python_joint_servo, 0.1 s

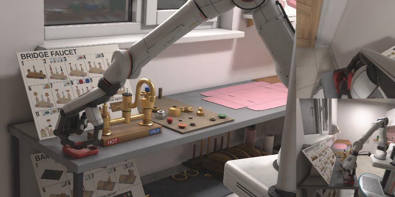R joints -49 27 103 36 22 -53, 425 545 21, -9 4 -100, 45 89 -1, 10, tips 24 43 155, 25 85 157, 9 63 94, -14 59 84, -31 58 76. Torso joints 407. Base. Camera -927 921 559, 88 -39 -26, -39 -92 4
arm.servo_j([-0.862, 0.466, 1.806, 0.627, 0.389, -0.932])
arm.gripper.move(0.010)
arm.move_thumb(0.024, 0.043, 0.155)
arm.move_index(0.025, 0.085, 0.157)
arm.move_middle(0.009, 0.063, 0.094)
arm.move_ring(-0.014, 0.059, 0.084)
arm.move_little(-0.031, 0.058, 0.076)
torso.move(0.407)
base.move(0.000, 0.000, 0.000)

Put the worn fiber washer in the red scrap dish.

arm.servo_j([-0.862, 0.475, 1.814, 0.674, 0.370, -0.970])
arm.gripper.move(0.000)
arm.move_thumb(0.025, 0.047, 0.153)
arm.move_index(0.026, 0.082, 0.155)
arm.move_middle(0.009, 0.062, 0.095)
arm.move_little(-0.030, 0.058, 0.076)
